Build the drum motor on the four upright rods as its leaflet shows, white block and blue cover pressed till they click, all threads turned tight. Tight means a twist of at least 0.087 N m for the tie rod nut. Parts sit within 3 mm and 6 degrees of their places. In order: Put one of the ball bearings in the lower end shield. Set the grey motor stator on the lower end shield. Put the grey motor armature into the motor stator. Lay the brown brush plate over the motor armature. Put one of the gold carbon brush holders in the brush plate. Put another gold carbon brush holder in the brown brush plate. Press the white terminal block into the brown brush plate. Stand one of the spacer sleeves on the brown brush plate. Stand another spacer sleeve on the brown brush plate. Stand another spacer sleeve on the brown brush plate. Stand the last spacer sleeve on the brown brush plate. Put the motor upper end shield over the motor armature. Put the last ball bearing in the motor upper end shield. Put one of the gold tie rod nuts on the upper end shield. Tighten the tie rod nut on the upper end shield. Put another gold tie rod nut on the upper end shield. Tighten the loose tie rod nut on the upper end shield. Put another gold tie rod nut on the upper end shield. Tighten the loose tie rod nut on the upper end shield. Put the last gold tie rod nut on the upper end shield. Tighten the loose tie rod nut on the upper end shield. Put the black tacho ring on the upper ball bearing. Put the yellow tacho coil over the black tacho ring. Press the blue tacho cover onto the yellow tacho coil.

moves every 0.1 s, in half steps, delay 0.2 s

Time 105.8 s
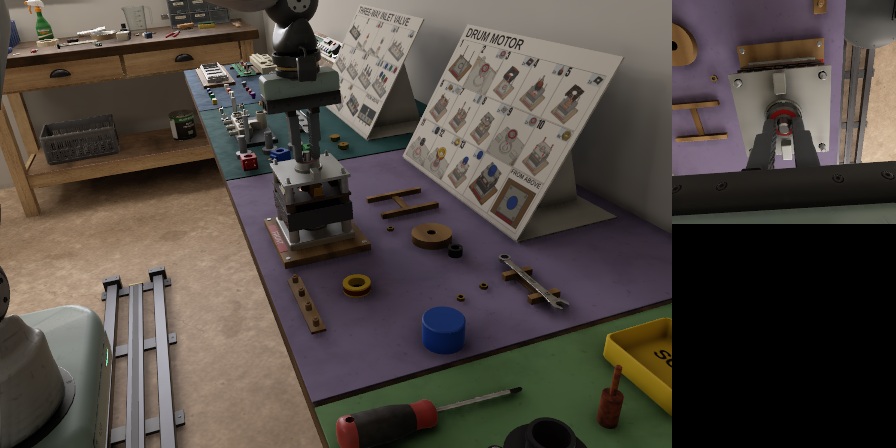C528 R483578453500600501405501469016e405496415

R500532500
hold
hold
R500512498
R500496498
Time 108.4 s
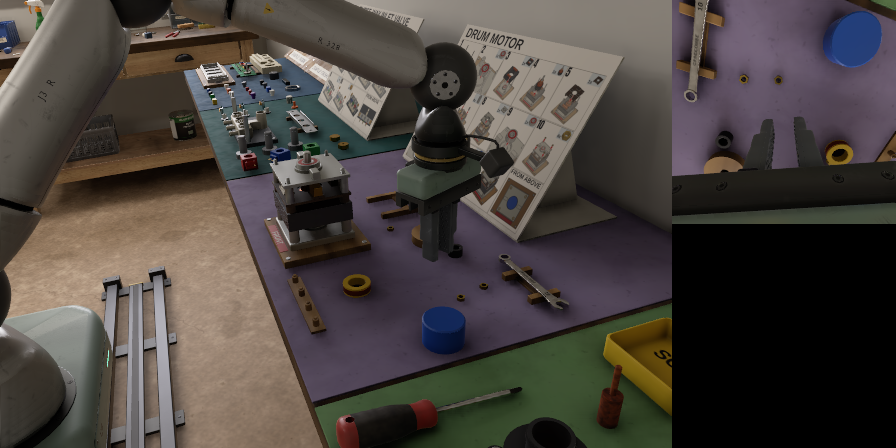C528 R531601406500600500427500432020e448511410

hold
R500500500500500498500
hold
hold
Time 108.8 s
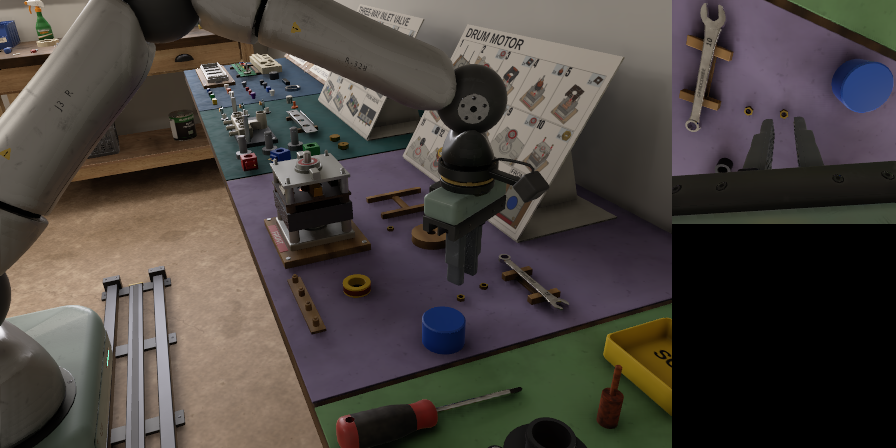C528 R534604403500600500429500430020e451512409

R500518502
R500538502
R500542500
R500532500
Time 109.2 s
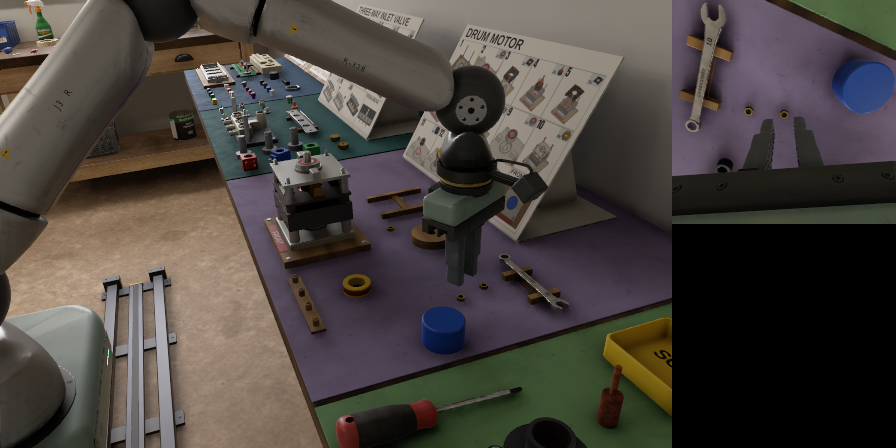C528 R534606403500600500429500430020e452513410

R498518500
hold
hold
R502500500500500500480
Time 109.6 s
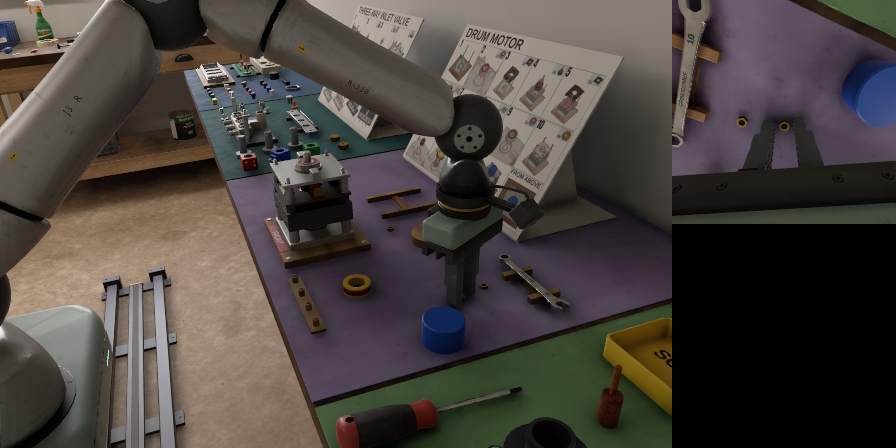C528 R534612403500600500429500430020e453515410

hold
hold
hold
hold
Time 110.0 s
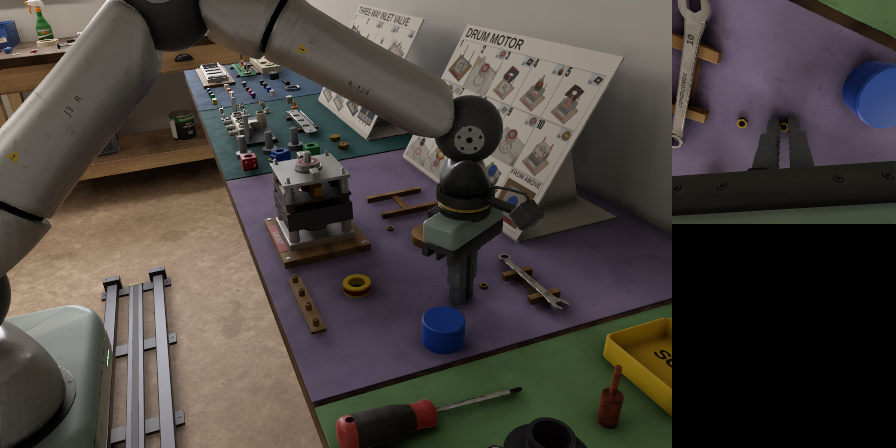C528 R534612403500600500429500430009e453515410

hold
R493480507500498500500
R484458518500494500500e473480505
R464446538500484500500e455470509
R447446561500476500500
R440442570500474500500
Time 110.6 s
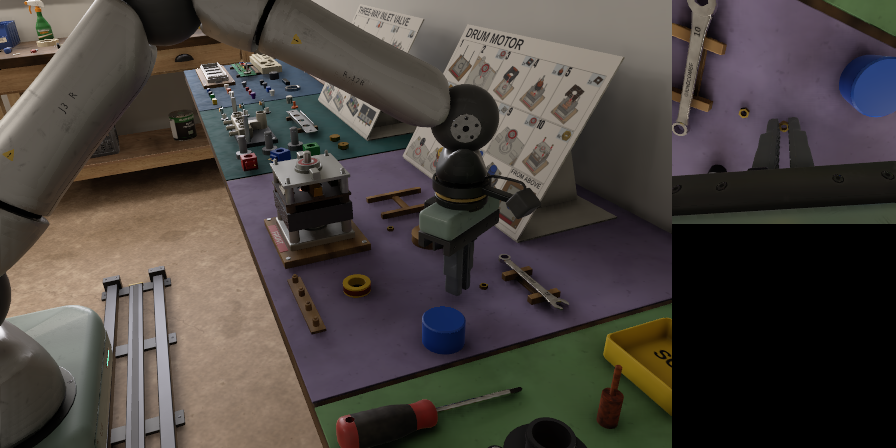C528 R532606405500600500431500427009e447511411

R438442572500472502500
R438444570500472502500e440466499
R438442570500472500500
R438442572500472500500
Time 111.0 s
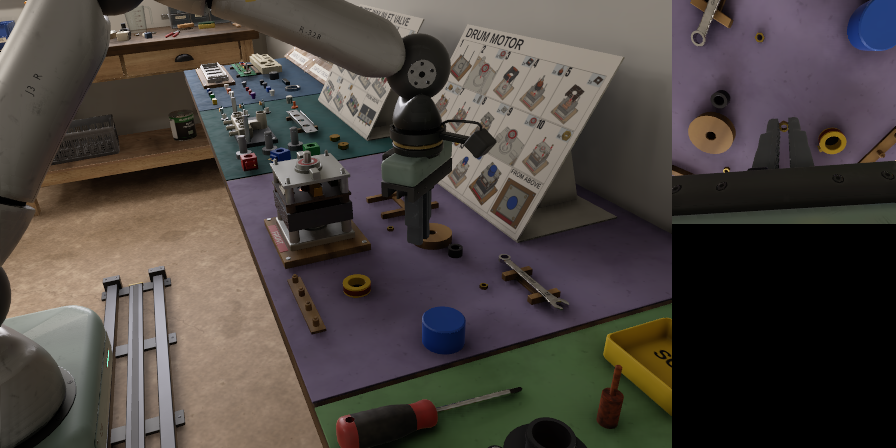C528 R519594421500600500448500415009e433502411

R438444570500472502500
R440444570500474502500
R445450564500476500500e460484496
R459476546500482500500
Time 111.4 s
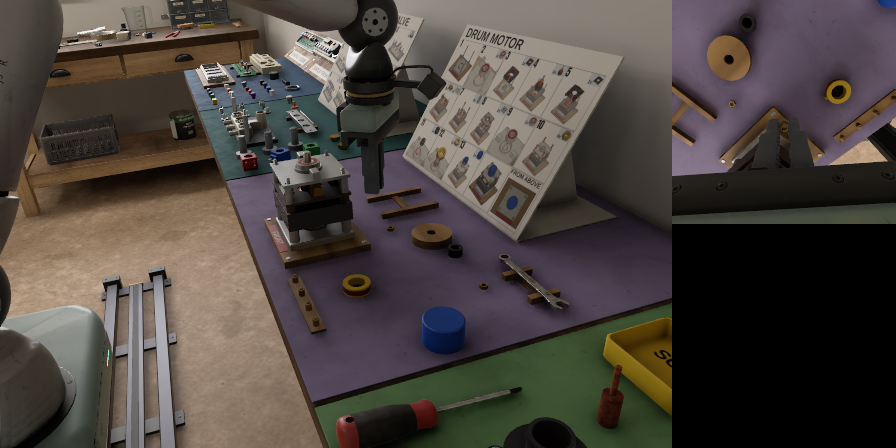C528 R505581436500600500467500405009e422495408

R475504529500488500500
R491510513
hold
hold
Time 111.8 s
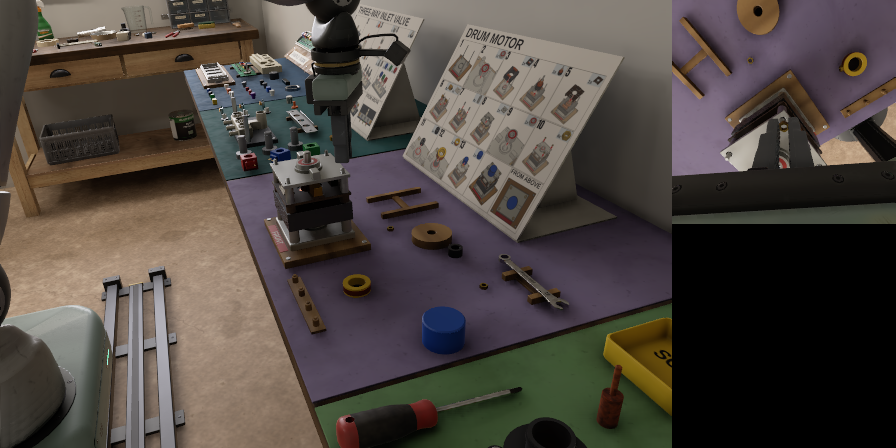C528 R497577445500600500479500402009e418494408

hold
hold
R500508500
R500518500
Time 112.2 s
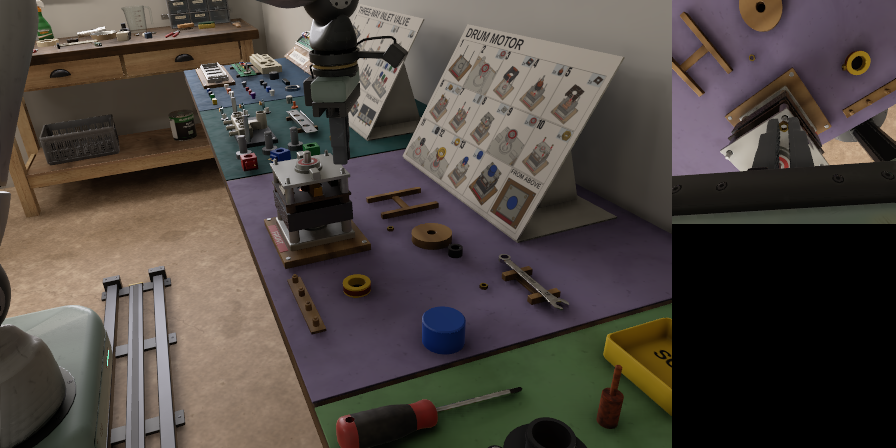C528 R497577445500600500479500402009e418494408

R500518500
R500514500
hold
hold
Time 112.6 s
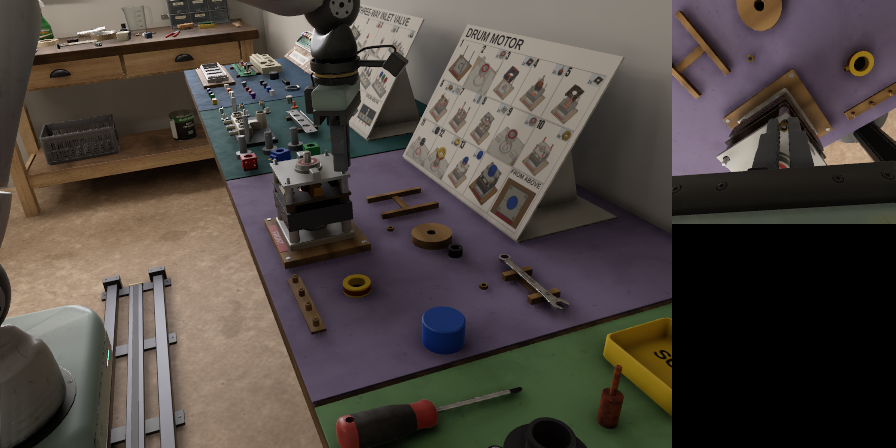C528 R497581445500600500479500402009e418495409

hold
R500502500500550500500
R500502500500600500500e485512527
R500502500500616500500
R500502500500618500500e482518534
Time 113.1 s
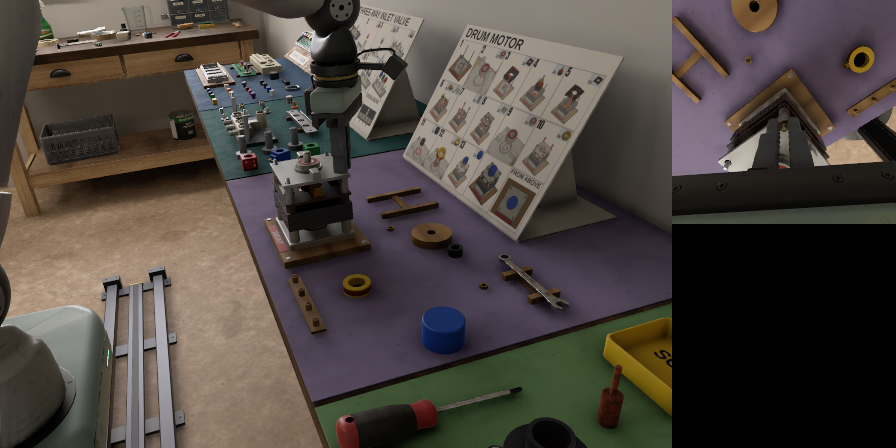C528 R497581445500600500454500411009e417496412

R500500500500618500500
R500500500500616500500e484520536
R500500500500616500500
R500500500500618500500e484526538
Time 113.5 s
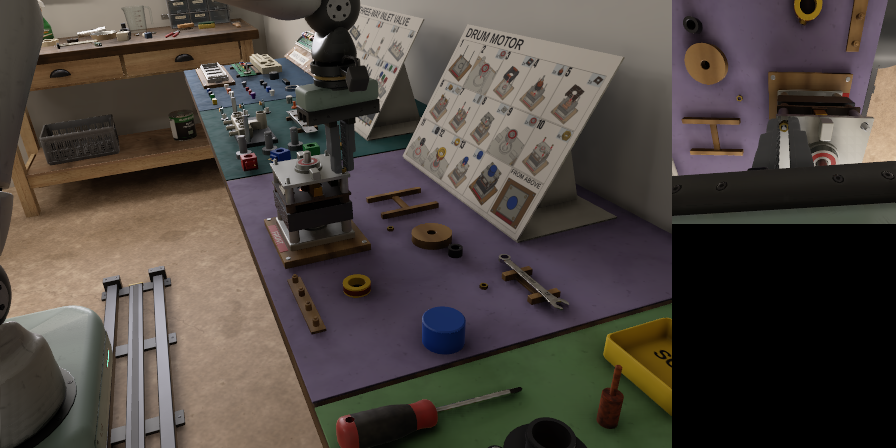C528 R497581445500600500402500480009e413500419

R500500500500618500500
R500500500500616500500e486532541
R500500500500616500500
R500500500500618500500e487536541
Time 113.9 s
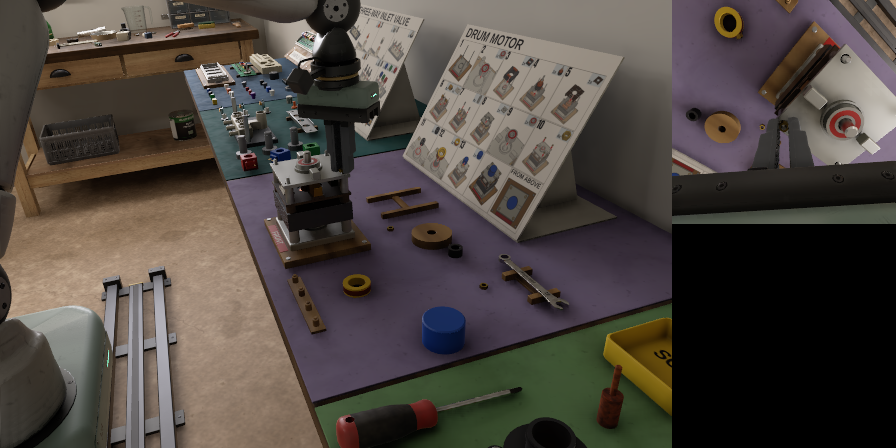C528 R497581445500600500423500564009e410506427

R498500500500618500500
R498500500500618500500e492540539
R498500500500616500500
R500500500500616500500e496542536
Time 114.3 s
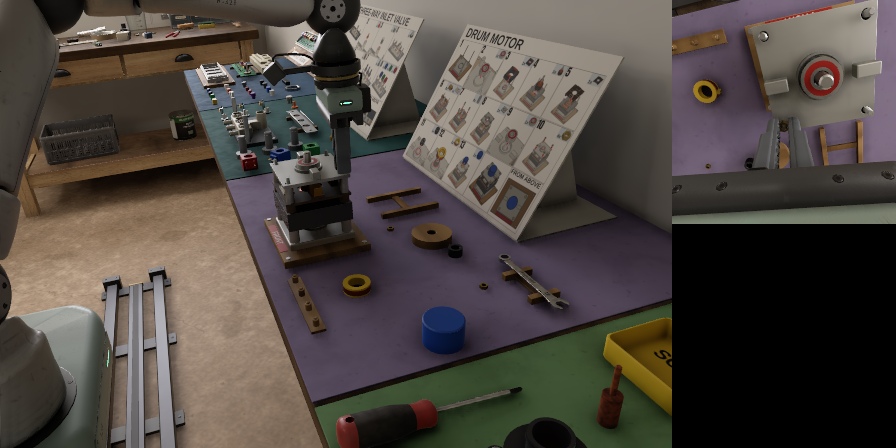C528 R497581445500600500502500600009e407514436

R500500500500618500500
R500500500500618500500e499544530
R500500502500618500500
R500500502500616500500e501542526
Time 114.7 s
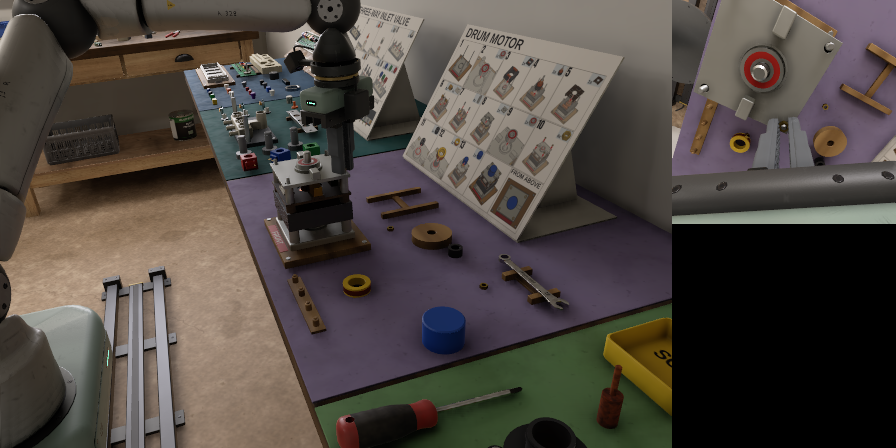C528 R497581445500600500580500561009e407523443

R500500502500616500500
R500500502500618500500e504542523
R500500500500618498500
R500500500500616498500e504538519
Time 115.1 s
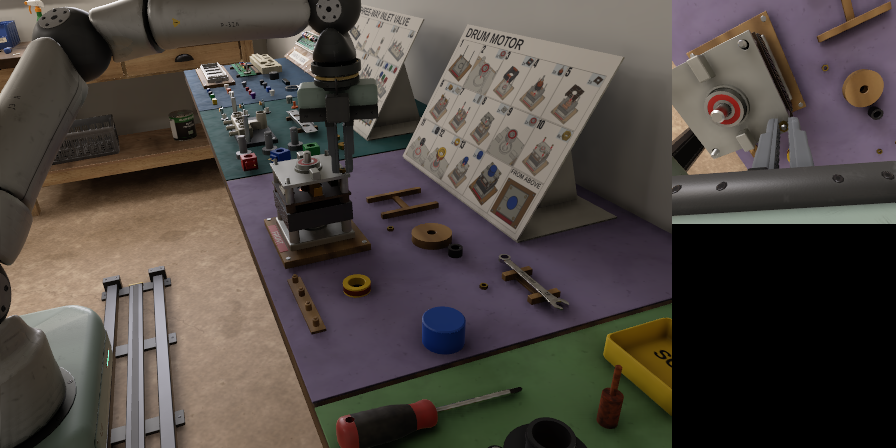C528 R497581445500600500597500476009e407533449

R500500500500618500500
R500500502500610500500e507534513
R500500500500568500500
hold
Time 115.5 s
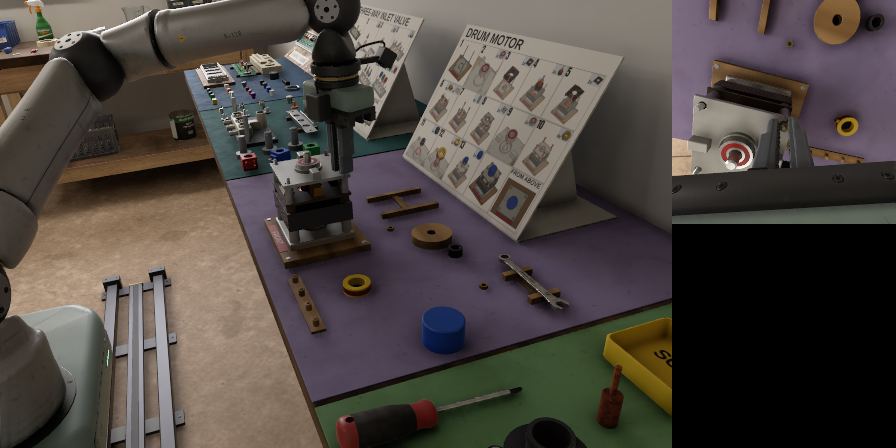C528 R497581445500600500542500409009e409540452

hold
hold
R500500500500500500510
R500500500500500500506
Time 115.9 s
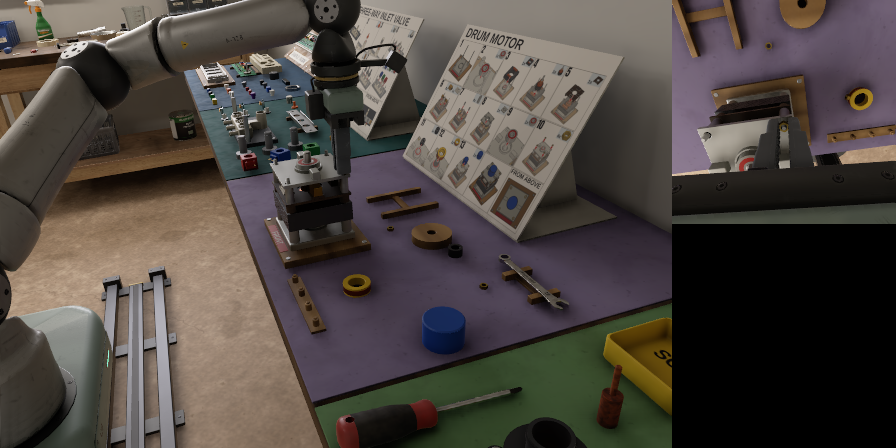C528 R497581445500600500524500403009e409541452

hold
hold
R500500500500474500500
R500500500500428500500e495480493
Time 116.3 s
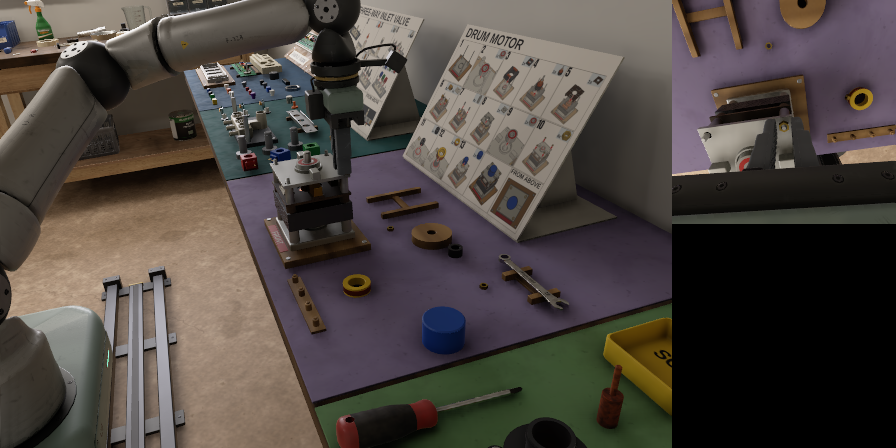C528 R497581445500600500524500403015e409541452

R500500500500398500500
R500500500500388500500e494466485
R500500500500386500500
R500500500500386500500e494464481
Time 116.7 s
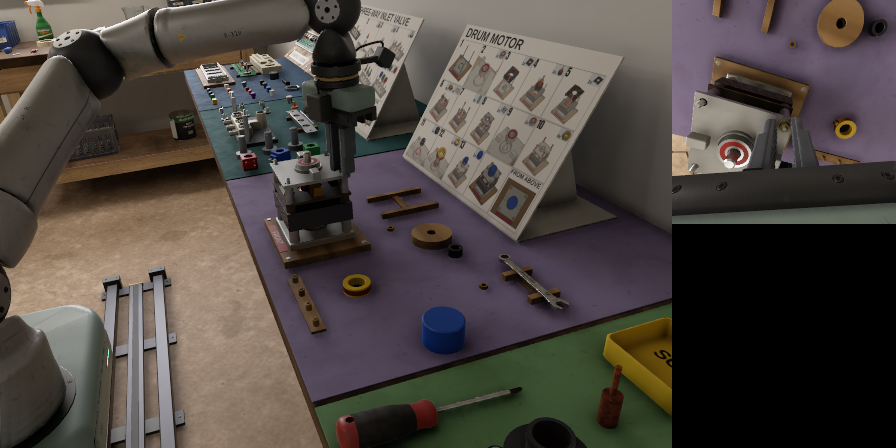C528 R497581445500600500580500440015e408535450

R500500500500386500500
R500500500500386500500e496462479
R500498500500386500500
R500500500500386500500e499462474
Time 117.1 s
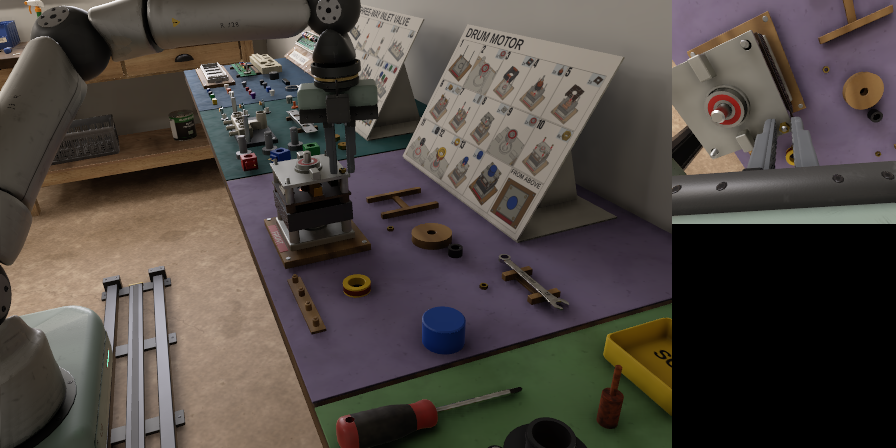C528 R497581445500600500597500522015e407527445

R500500500500386500500
R500500500500386500500e503462470
R500500498500386500500
R500500500500386500500e505462468
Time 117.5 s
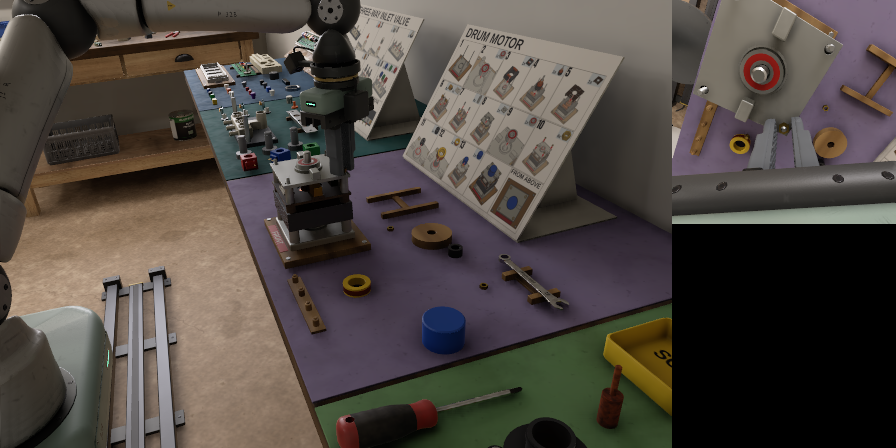C528 R497581445500600500545500589015e407518439

R500498500500386500500
R500500500500386500500e510464465
R500500498500386500500
R500500500500386500500e512470463
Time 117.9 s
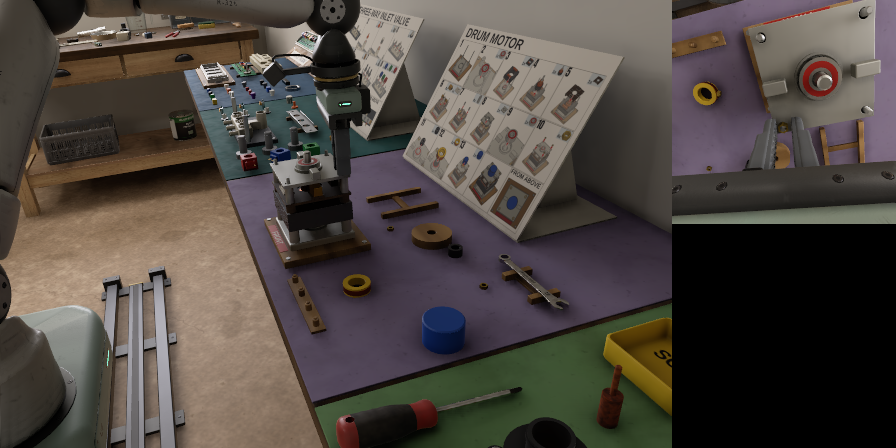C528 R497581445500600500461500592015e409509431

R500500500500386500500
R500500500500386500500e514472465
R500498500500386500500
R500500500500386500500e516478466
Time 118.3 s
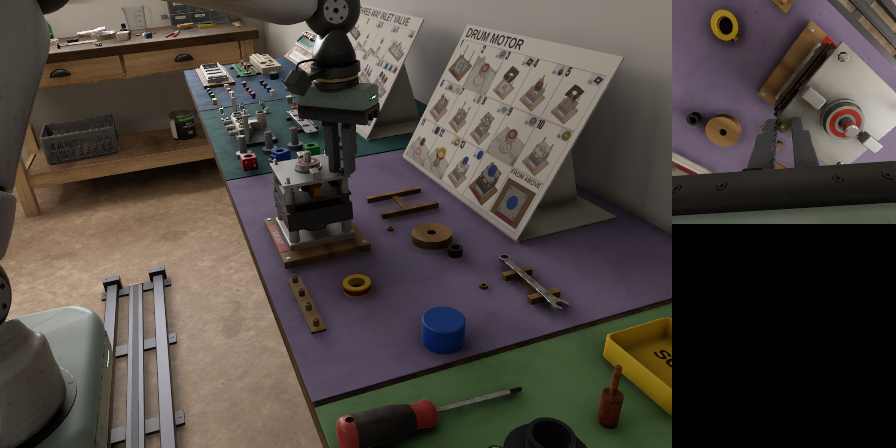C528 R497581445500600500404500529015e412503423

R500500500500386500500
R500500500500386500500
R500500500500412500500e511488477
R502500500500460500500
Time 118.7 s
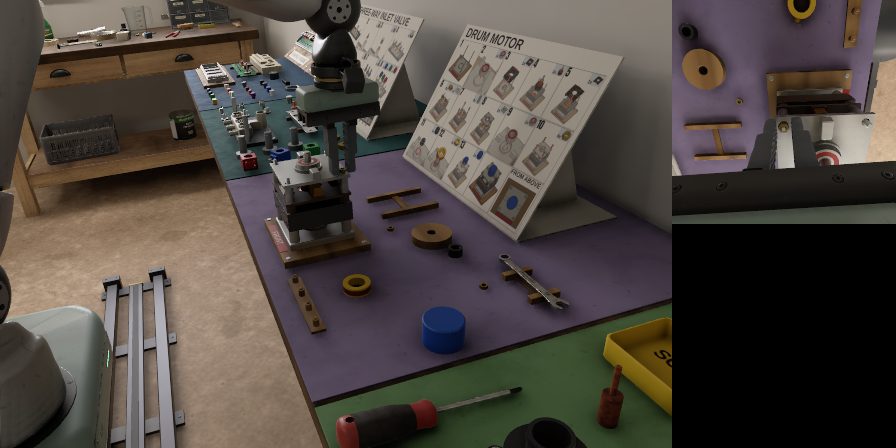C528 R497581445500600500416500445015e416498415

R500500502500490500500
hold
hold
R500500500500502500485
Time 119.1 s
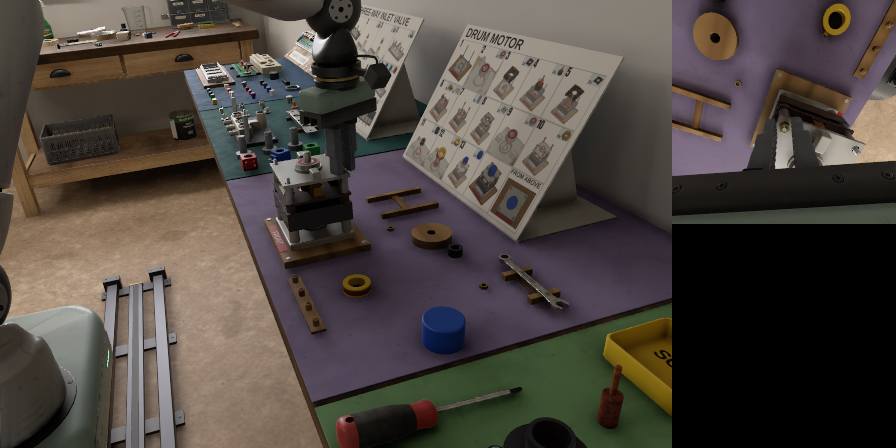C528 R497581445500600500428500431015e416497414

hold
hold
hold
R500500500500526500500
R500500500500572500500
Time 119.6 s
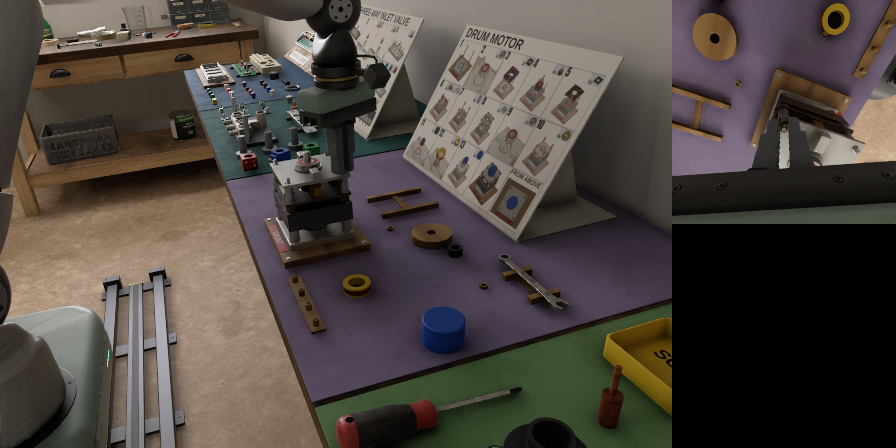C528 R497581445500600500428500431009e416497414

R500500500500604500500e483516530
R500500500500612500500
R500500500500614500500e482522538
R500500500500614500500
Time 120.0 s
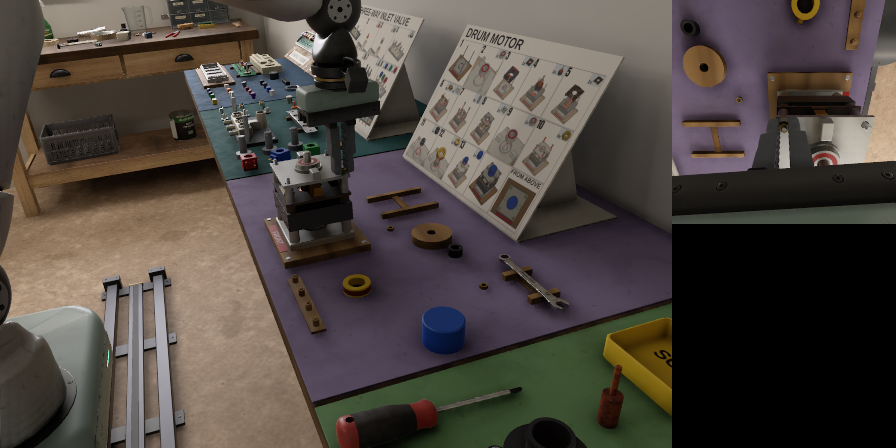C528 R497581445500600500402500482009e413500419

R500500500500614500500e484528538
R500500500498614500500
R500500500498614500500e486534541
R500500500500614500500
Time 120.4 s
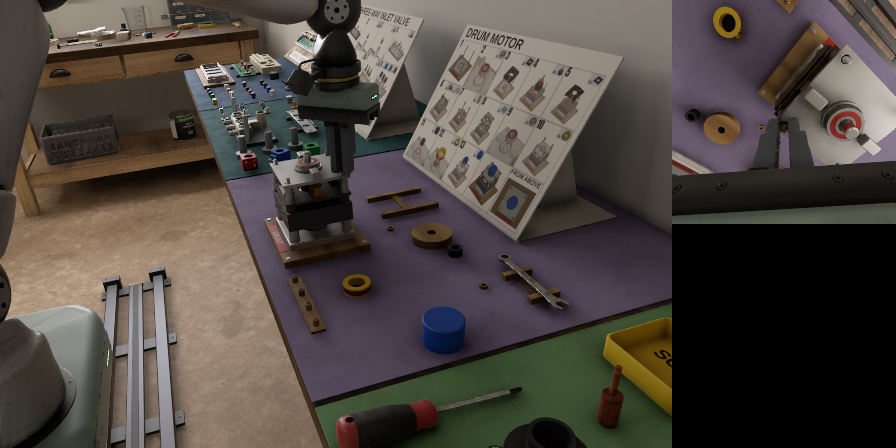C528 R497581445500600500423500564009e410506428

R500500500500614500500e488538539
R500500500500614500500
R500500500498614500500e492540535
R500500500498614500500
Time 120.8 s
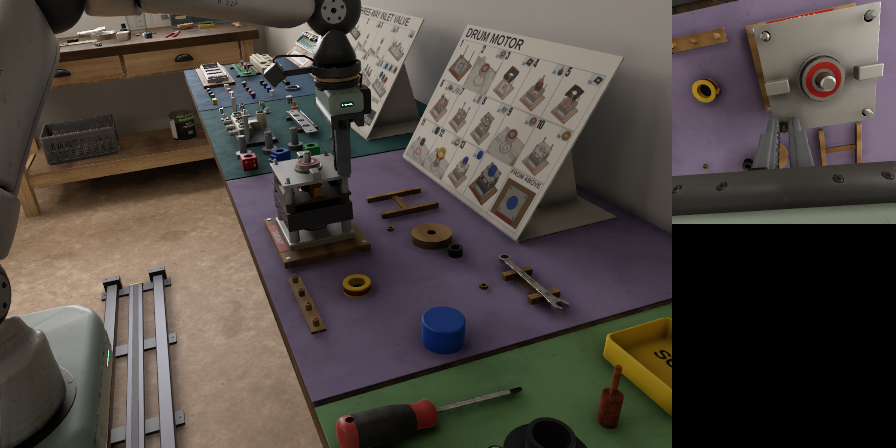C528 R497581445500600500500500600009e408514436

R500500500500614500500e494544534
R500500500500612500500
R500500500500614500500e499542528
R500500500500614500500
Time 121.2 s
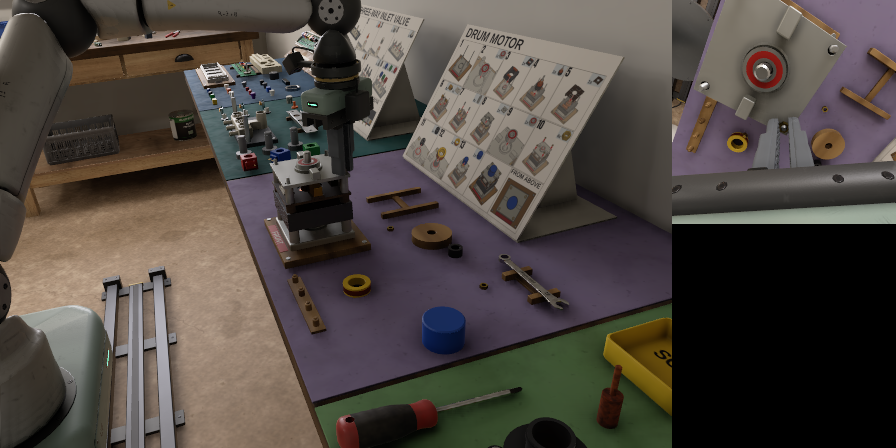C528 R497581445500600500576500565009e407523443

R500500500500614500500e501540524
R500500500500614500500
R500500500498614500500e504540521
R500500500500614500500
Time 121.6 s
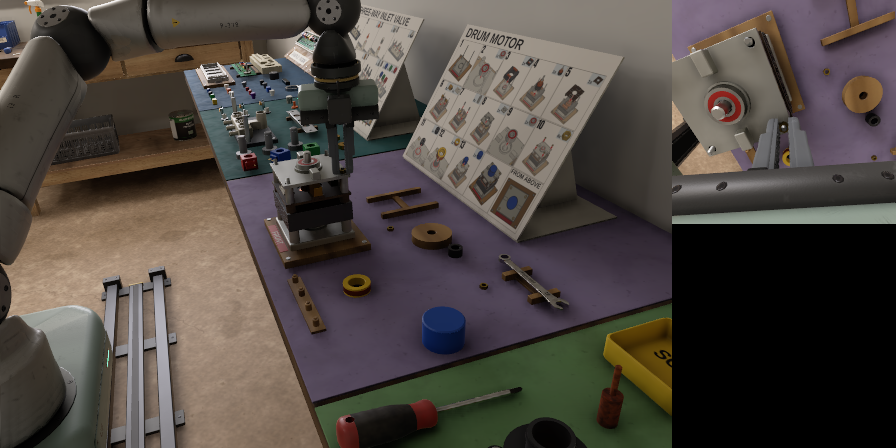C528 R497581445500600500599500483009e407532448

R500500500500614500500e506538517
R500500500500614500500
R500500500500588500500
R500500500500542500500e504516504
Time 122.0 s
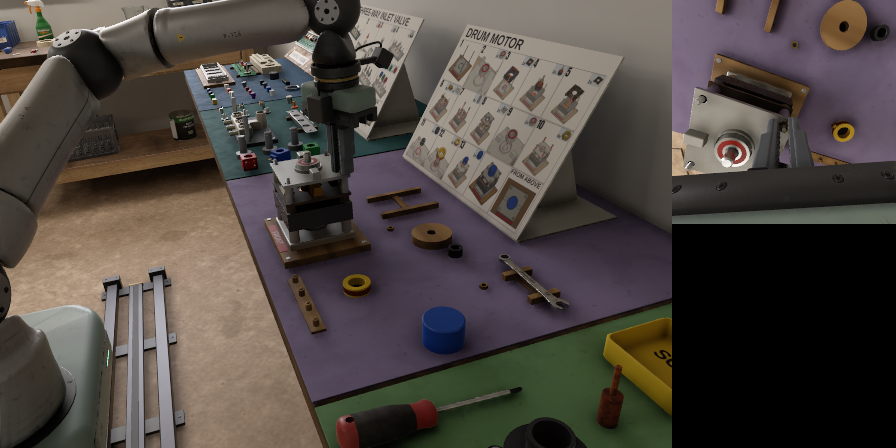C528 R497581445500600500551500414009e408540452

hold
hold
hold
R500500500500500500510
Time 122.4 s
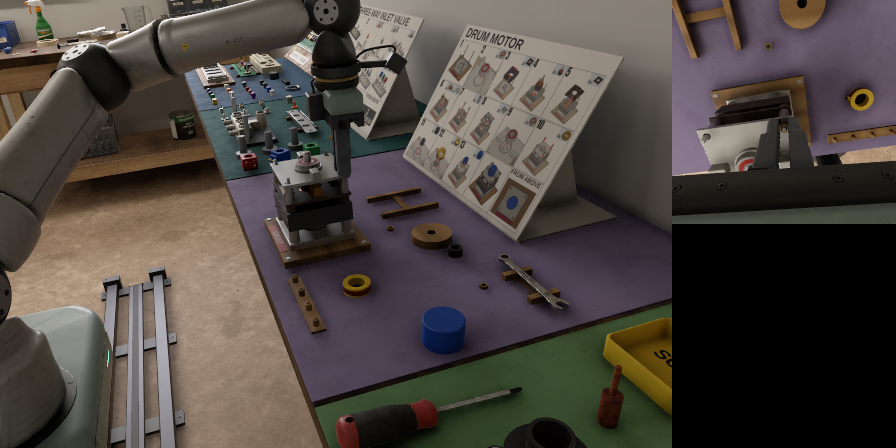C528 R497581445500600500523500403009e409542452

R500500500500500500506
hold
hold
R500500500500474500500
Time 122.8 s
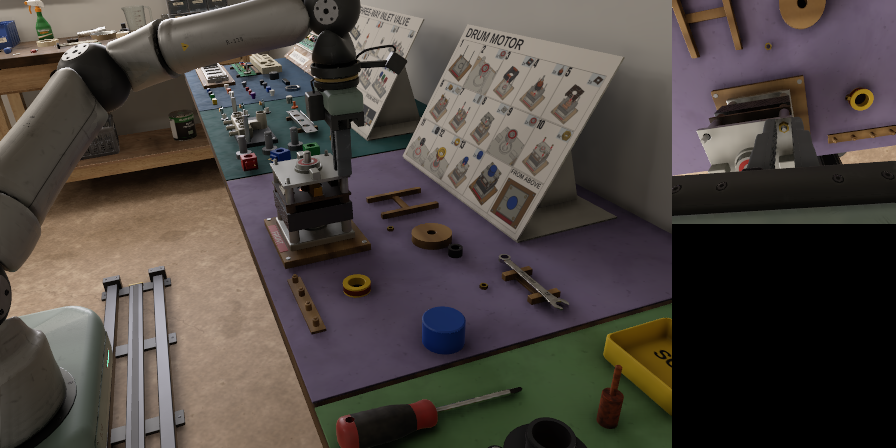C528 R497581445500600500523500403015e409542452

R500500500500428500500
R500500500500396500500e493470489
R500500500500386500500
R500500500500386500500e494466485
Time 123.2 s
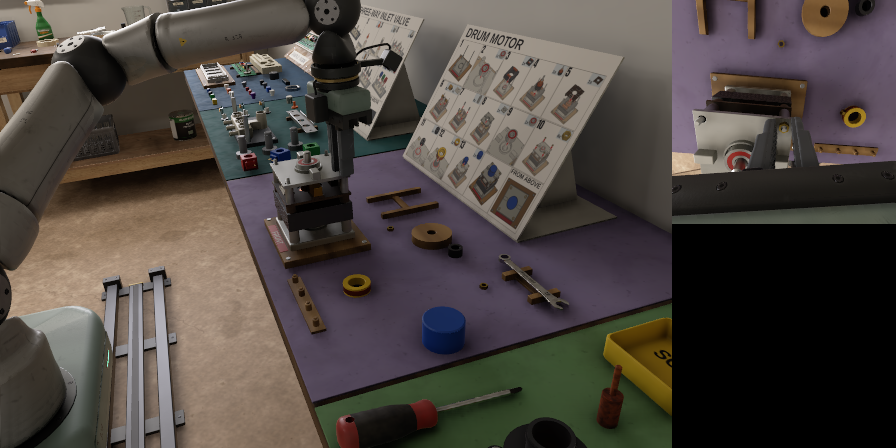C528 R497581445500600500565500424015e408538451

R500498500500386500500
R500500500500386500500e494464479
R500500500500386500500
R500500500500386500500e496462477
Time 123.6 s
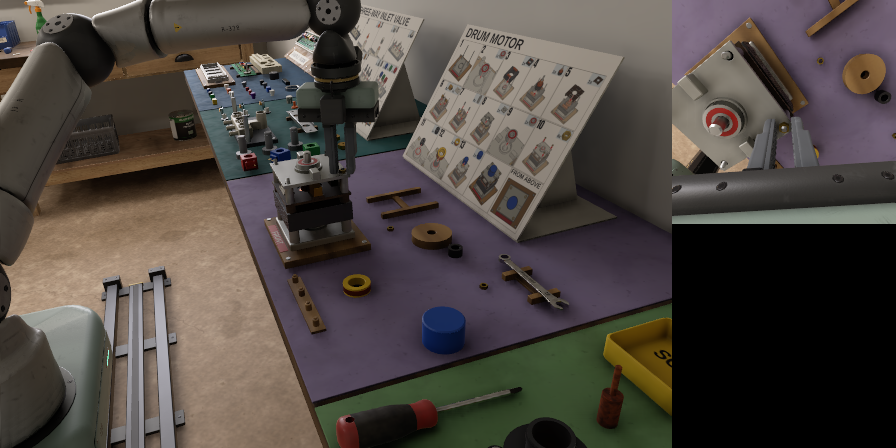C528 R497582445500600500600500501015e407529447

R500498500500386500500
R500500500500386500500e499460474
R500500500500386500500
R500500500500386500500e503462468
